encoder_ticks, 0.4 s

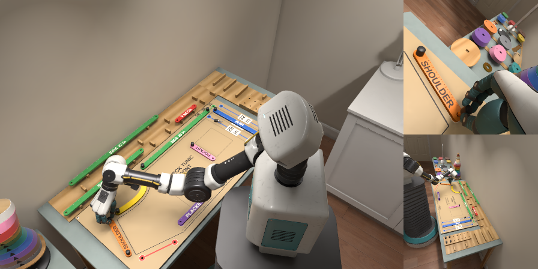R joints 39 -6 63 30 -85 -64, 579 -72 45, 1 3 -100, 35 94 3, 8, tips 16 36 124, 24 59 125, 6 58 125, -10 43 56, -22 41 51. Torso joints 405. Base. Camera 131 506 1248, 10 -66 -75, -99 -15 0
2494,1978,2766,2392,1075,1315,8,16,36,124,24,59,125,6,58,125,-10,43,56,-22,41,51,405,0,0,2048

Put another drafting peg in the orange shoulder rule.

2492,1981,2759,2395,1083,1309,0,15,46,121,23,55,123,6,52,123,-10,43,55,-21,41,52,405,0,0,2048
